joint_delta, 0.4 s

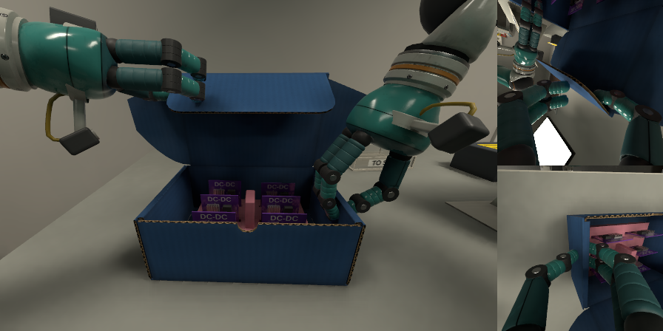R joints 80 65 -71 115 95 -66 -26, 413 -119 927, 0 33 -94, -1 94 33, 5, tips 0 -10 145, 12 12 147, -12 12 146. L joints 36 57 -26 128 64 -30 -74, 465 65 1066, 54 -82 -20, 80 57 -19, 31, tips 0 25 129, 12 -21 130, -12 -23 131. Torso joints 478. Base. Head 0 22. Camera 201 0 1069, 93 0 -37, 0 -100 0

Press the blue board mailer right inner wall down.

R500501501500501500499495t500515493i500486494m500487494 L493512542485611483601505t500502500i500495500m500498500 B500500500
